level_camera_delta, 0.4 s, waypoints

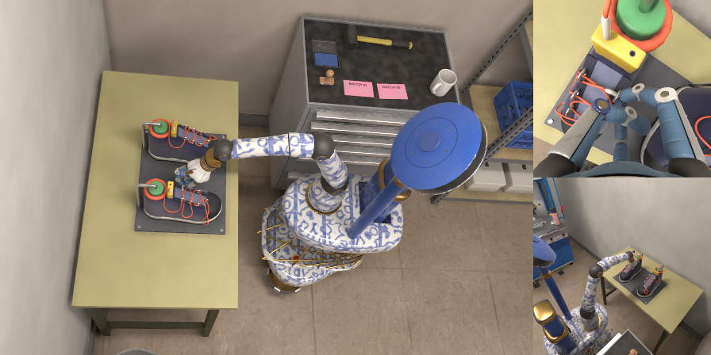R -5 1805 830, -52 84 -17, -11 14 98, 12, tips 0 28 100, 7 1 134, -7 2 134. Base. Camera 1962, 15 89 44, 99 -17 0

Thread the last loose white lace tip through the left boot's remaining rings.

R514497545497509493488t500500500i491499495m509498495 B500500500
